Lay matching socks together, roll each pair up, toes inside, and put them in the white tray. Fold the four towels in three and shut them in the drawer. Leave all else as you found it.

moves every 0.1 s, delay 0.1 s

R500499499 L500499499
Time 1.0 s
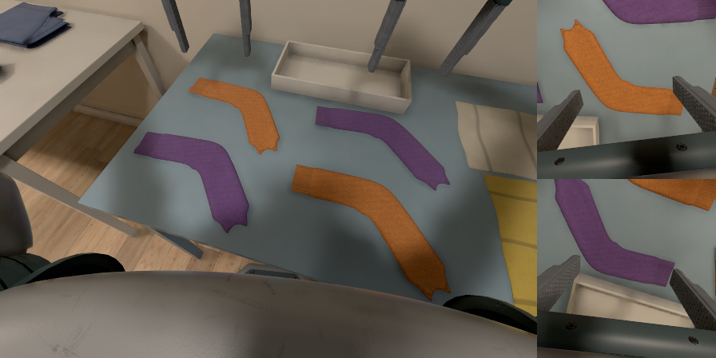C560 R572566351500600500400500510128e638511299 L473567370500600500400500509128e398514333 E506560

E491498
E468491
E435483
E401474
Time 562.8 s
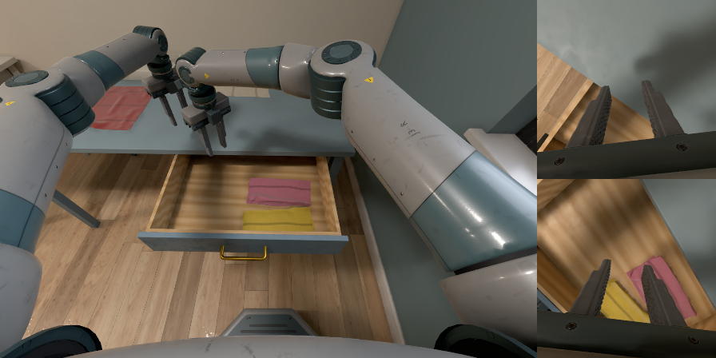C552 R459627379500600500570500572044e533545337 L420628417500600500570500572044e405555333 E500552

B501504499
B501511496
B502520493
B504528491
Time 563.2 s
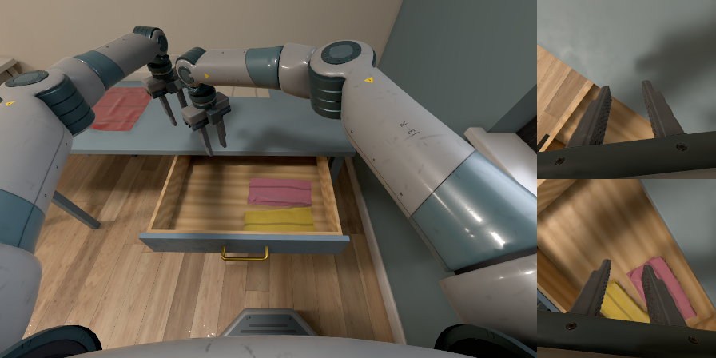C552 R459627379499600500570500572044e533545337 L419627417500600500570500572044e404555333 E500552

B505536489
B506543487
B507549484
B508554482
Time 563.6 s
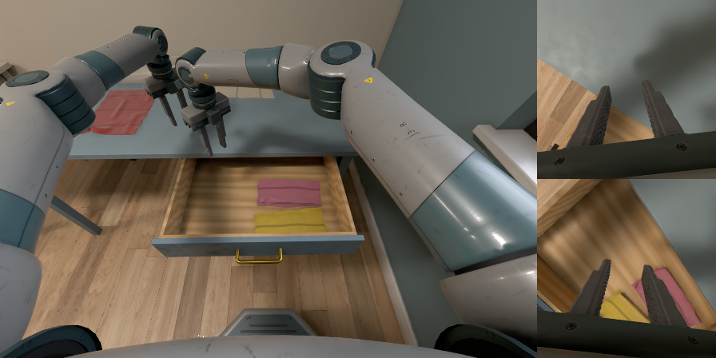C552 R459627379499600500570500572044e535546337 L419628417500600500570500572044e407555332 E500552

L501498498 B509559481
B509563480
B510566479
B510567479
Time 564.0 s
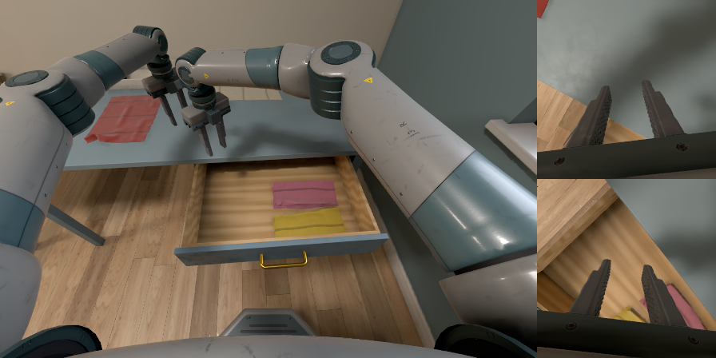C552 R459627379500600500570500572044e536545337 L420628417500600500570500572044e407555332 E500552

B510568478
B510568478
B510567478
B510565480
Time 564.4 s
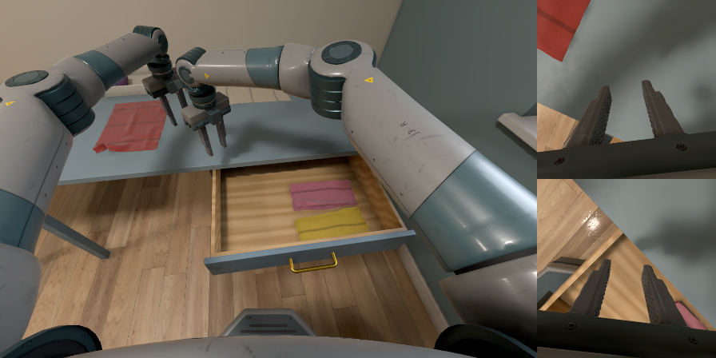C552 R460627379500600500570500572044e536545337 L420627417500600500570500572044e408555332 E500552

B509561481
B508557482
B508552483
B507546485
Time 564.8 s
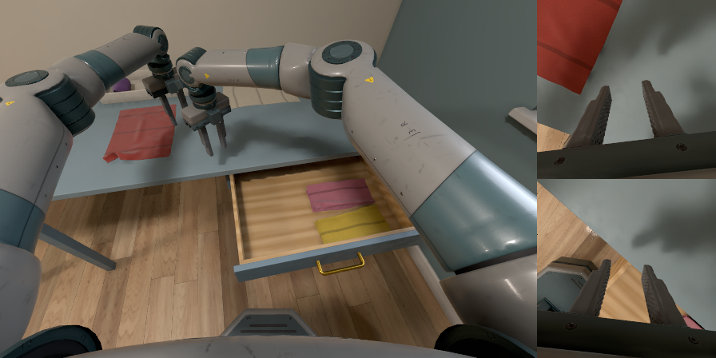C552 R460627379500600500570500572044e536545337 L420628417500600500570500572044e408555332 E500552

B506539487
B504532490
B503525492
B502517495
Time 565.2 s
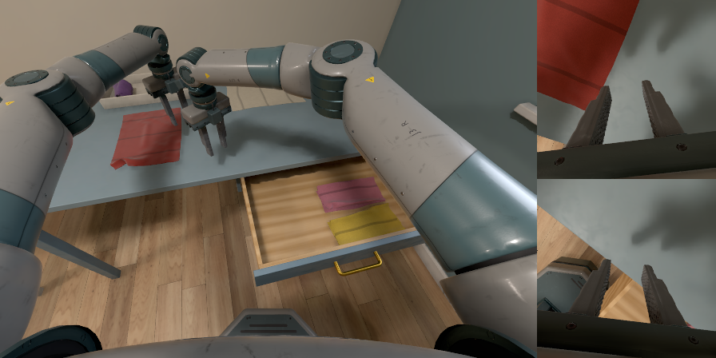C553 R460627379500600500570500572044e536545337 L420628417500600500570500572044e407555332 E500552

B501508497
B502506497
B505512491
B510524482
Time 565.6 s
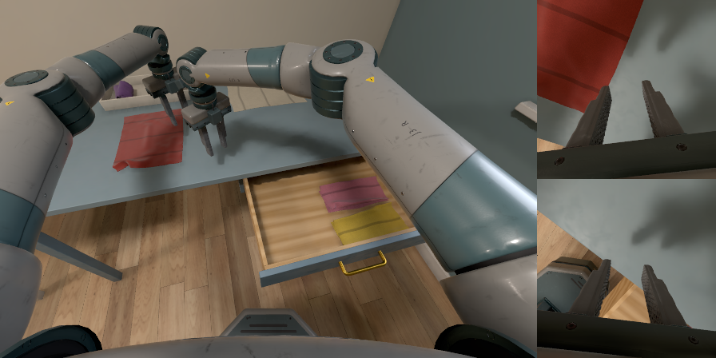C552 R460627379499600500570500572044e534545337 L420627417500600500570500572044e405555333 E500552

B514536475
B519546469
B522553463
B525558459
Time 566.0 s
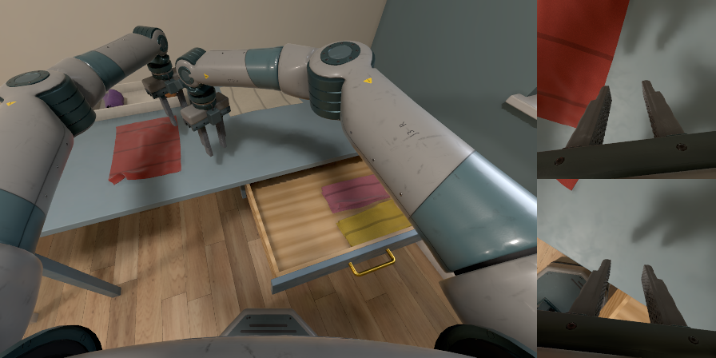C552 R459627379500600500570500572044e533546337 L420628418500600500570500572044e405555333 E500552

B526560457
B526560457
B525558459
B523554462
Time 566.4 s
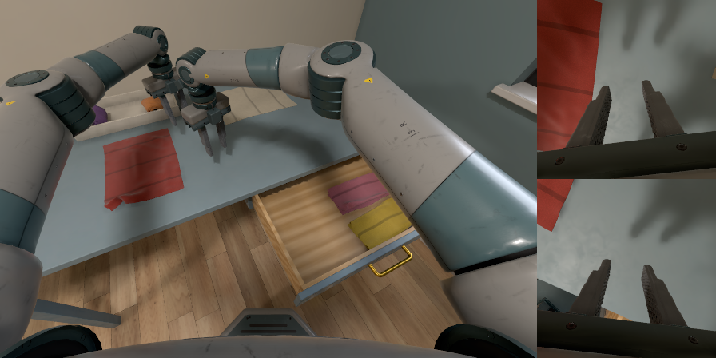C552 R460627379500600500570500572044e535545336 L420628417500600500570500572044e407555330 E500552

B519547467
B515537473
B511527481
B506515489
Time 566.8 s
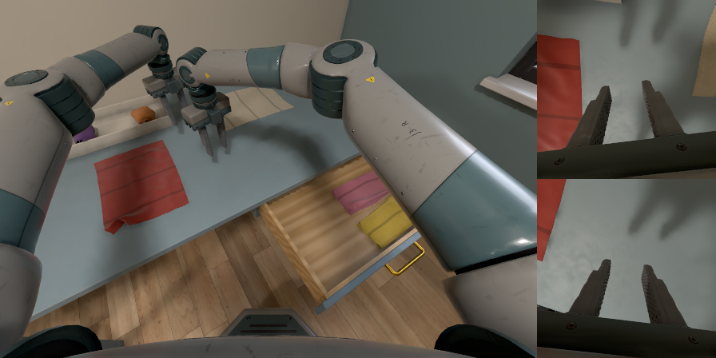C553 R460627378500600500570500572044e536545336 L421628417500600499570500572044e407555331 E500552

B503506495
B506503496
B514506493
B523509488
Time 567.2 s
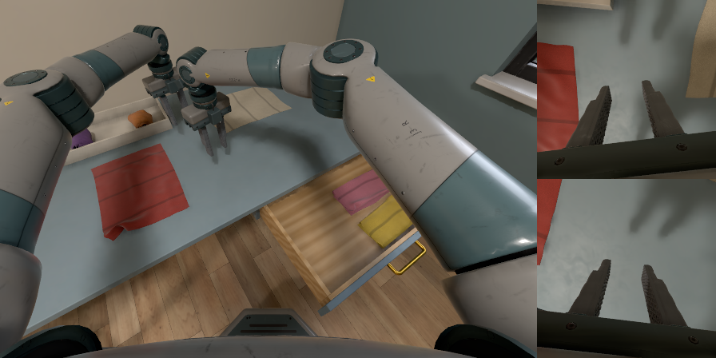C552 R460627379499600501570500572044e534545338 L420627418500600500570500572044e404555333 E500552

B530513484
B537516481
B542518478
B545519475
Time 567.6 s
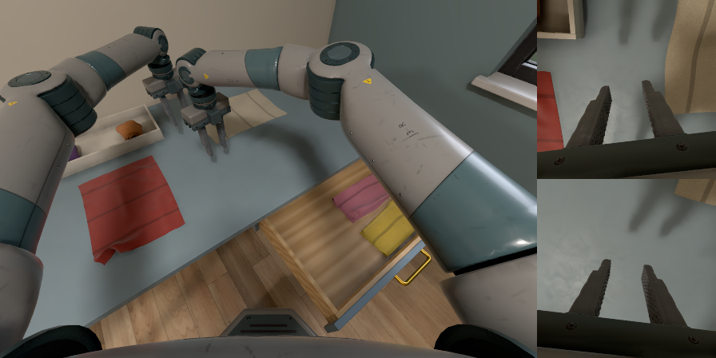C552 R459628379500600500570500572044e533546335 L420628418500600500570500572044e406555330 E500552

B547521474
B549521473
B549521473
B546520475
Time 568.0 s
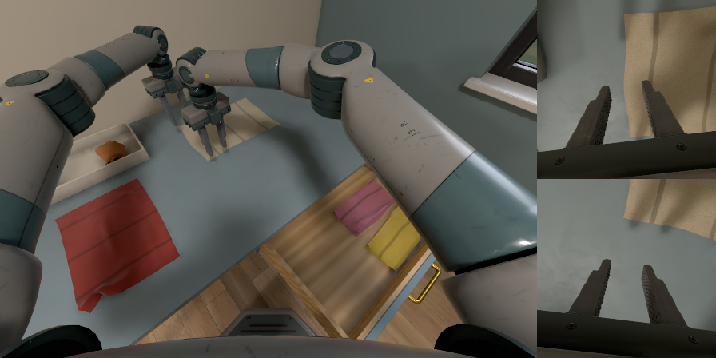C552 R460627379500600500570500572044e534545335 L420627417500600500570500572044e405555329 E500552

B543518477
B539516479
B533514482
B526512485
